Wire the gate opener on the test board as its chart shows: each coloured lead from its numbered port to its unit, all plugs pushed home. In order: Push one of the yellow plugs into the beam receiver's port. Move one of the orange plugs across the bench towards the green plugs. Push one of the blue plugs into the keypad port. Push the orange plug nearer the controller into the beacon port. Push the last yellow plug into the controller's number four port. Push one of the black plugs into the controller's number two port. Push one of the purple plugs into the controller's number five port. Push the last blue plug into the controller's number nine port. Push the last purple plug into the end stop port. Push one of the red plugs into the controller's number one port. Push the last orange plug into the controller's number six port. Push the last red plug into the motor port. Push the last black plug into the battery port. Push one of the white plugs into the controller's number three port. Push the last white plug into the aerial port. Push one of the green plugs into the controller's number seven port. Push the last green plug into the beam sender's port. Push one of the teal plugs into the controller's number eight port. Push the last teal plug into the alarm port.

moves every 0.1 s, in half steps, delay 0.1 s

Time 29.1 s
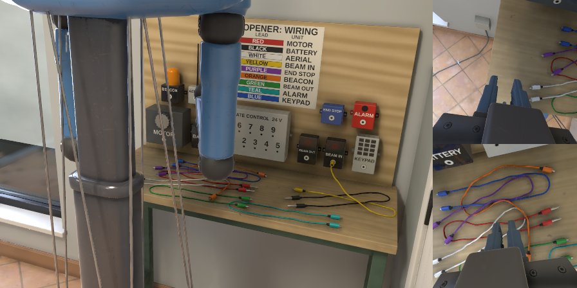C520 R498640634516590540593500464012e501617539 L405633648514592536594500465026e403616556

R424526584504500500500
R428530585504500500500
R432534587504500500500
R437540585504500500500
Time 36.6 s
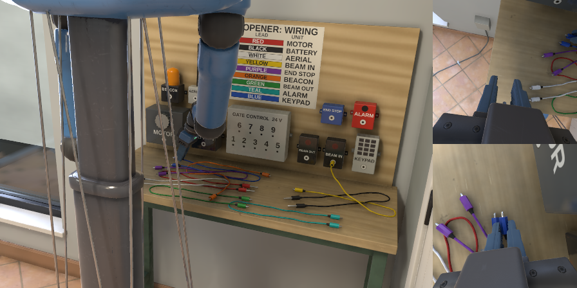C520 R468664665465592516540500592013e498607574 L405633648514592536594500465026e403616556

R530432419499518502500
R545442415497520501500
R557450414497520501500
R567460417500522500500
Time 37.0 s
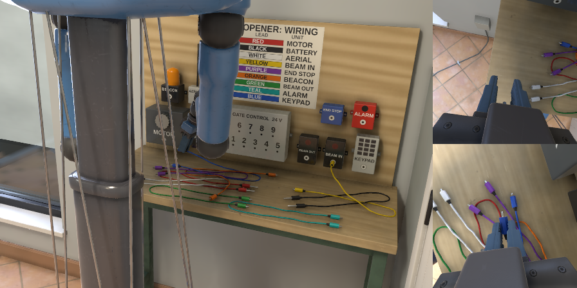C520 R476650647467592521553500585013e501614555 L405633648514592536594500465026e403616556

R573468417500524500500
R581476419498524499500
R586480423498524499500
R590484428500526500500
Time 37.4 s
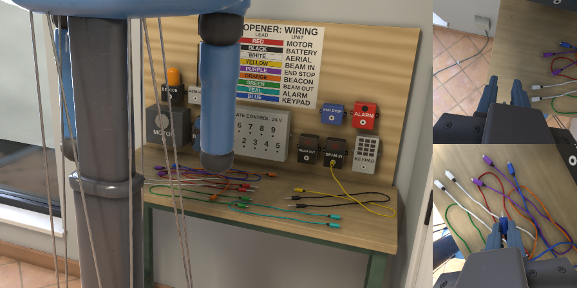C520 R492644629471592526567500574013e503617537 L405633648514592536594500465026e403616556

R593488431500528500500
R598490434498528499500
R601492438498528499500
R601494442500528500500
